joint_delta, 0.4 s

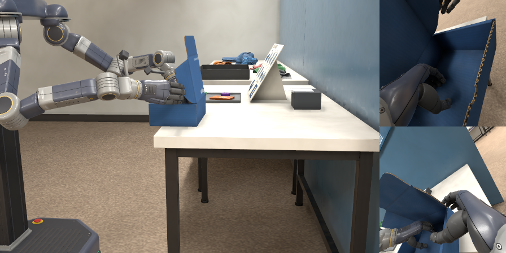R joints 55 41 -63 81 96 -38 24, 618 -150 917, 21 95 -21, 98 -22 0, 78, tips 15 1 124, 21 94 125, 4 95 125, -12 93 122, -28 94 107. L joints 16 59 -59 61 55 -61 -10, 631 32 797, 0 0 -100, -74 67 0, 38, tips 15 -19 124, 21 -73 125, 4 -72 125, -13 -74 122, -27 -76 109. Torso joints 490. Base. Camera 853 -1531 1090, -12 97 -21, 99 12 -1

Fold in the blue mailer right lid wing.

R502475451564413546587496t499500500i499497501m500496499r500500500l500500500 L499490496489497510494481t501494500i500503499m500501500r500500500l500500500 B500500500
